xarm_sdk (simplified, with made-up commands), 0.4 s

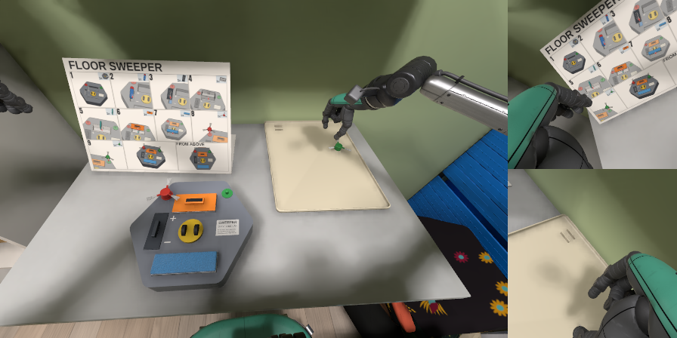R 590 -296 115, 3 1 -100, 96 27 3, 23, tips 15 21 124, 15 73 126, 6 44 74, -10 40 66, -21 39 59. L 420 315 285, 0 0 -100, -100 -1 0, 96, tips 15 12 123, 21 -106 124, 4 -106 125, -13 -107 122, -28 -104 102. Base. Head -7 37. Camera 170 -10 449, 65 -10 -75, -12 -99 2
right.set_servo_cartesian([590.2, -295.8, 115.1, 178.2, 0.2, 105.6])
right.set_gripper_position(200)
right.move_thumb(14.9, 20.8, 124.2)
right.move_index(15.1, 73.1, 125.8)
right.move_middle(6.5, 43.8, 74.0)
right.move_ring(-9.7, 40.0, 66.2)
right.move_little(-21.3, 39.5, 59.2)
left.set_servo_cartesian([419.7, 315.1, 284.8, 180.0, -0.1, -89.5])
left.set_gripper_position(850)
left.move_thumb(15.1, 12.0, 123.1)
left.move_index(21.1, -105.7, 124.2)
left.move_middle(4.0, -106.2, 125.3)
left.move_ring(-12.5, -106.9, 121.5)
left.move_little(-28.1, -104.4, 102.2)
base.move(0.0, 0.0, 0.0)
head.move(-6.9, 37.4)

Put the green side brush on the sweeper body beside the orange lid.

right.set_servo_cartesian([614.3, -376.7, 77.0, 178.3, 0.2, 104.4])
right.set_gripper_position(197)
right.move_thumb(14.9, 21.2, 124.2)
right.move_index(15.0, 72.9, 125.8)
right.move_middle(6.4, 43.3, 73.7)
right.move_ring(-9.7, 40.2, 65.6)
right.move_little(-21.1, 39.4, 58.8)
left.set_servo_cartesian([420.2, 315.1, 284.6, 180.0, -0.1, -89.5])
